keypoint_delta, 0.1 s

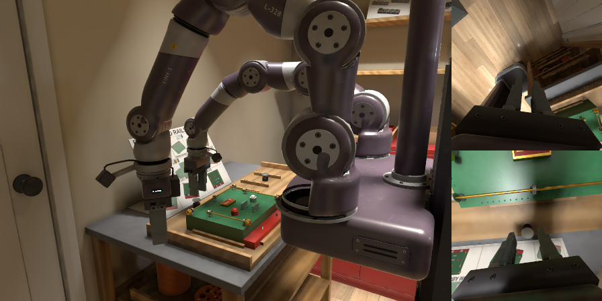R -107 409 1081, -2 100 1, -46 0 -89, 44. L -140 314 592, 0 100 0, -29 0 96, 22. Base. Camera 494, -1 24 97, 100 3 0

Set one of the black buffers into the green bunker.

R497508501498500502498500502 L500500500 B500500500
